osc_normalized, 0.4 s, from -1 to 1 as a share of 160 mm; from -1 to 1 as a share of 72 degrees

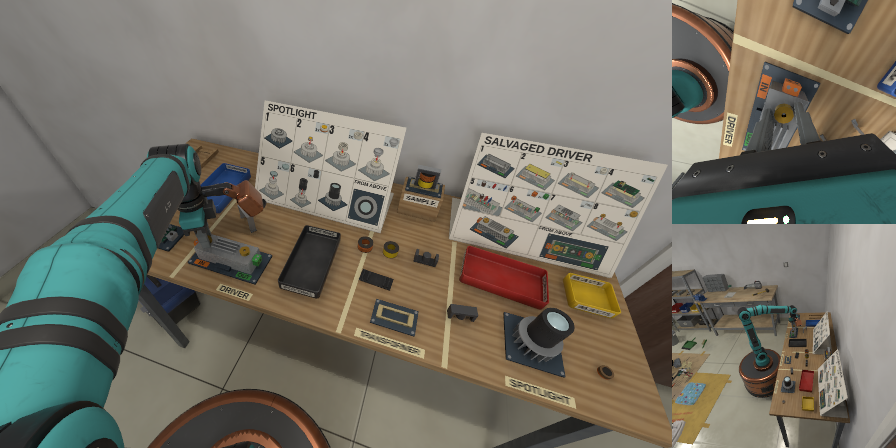R 375 372 70, 0 0 -100, 62 79 0, 30. Base. Camera 158 -193 674, 56 40 -73, 60 -80 2

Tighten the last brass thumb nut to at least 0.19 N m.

[0.001, -0.003, -0.003, -0.001, -0.003, -0.054, 1.00, 0.000, 0.000, 0.000]
